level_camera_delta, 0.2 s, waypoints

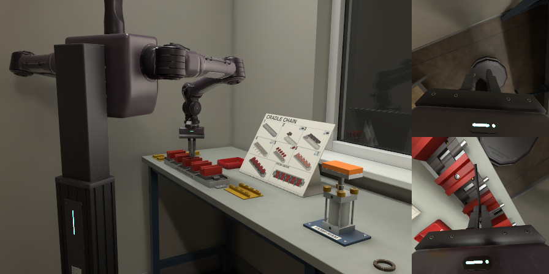R -62 377 1711, 0 100 -1, -100 0 2, 4. L -516 330 1766, 0 100 0, 100 0 8, 26. Base. Camera 471, 0 17 98, 100 0 0

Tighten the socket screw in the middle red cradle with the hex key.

R499497501501549500496 L501500500499500499500 B500500500
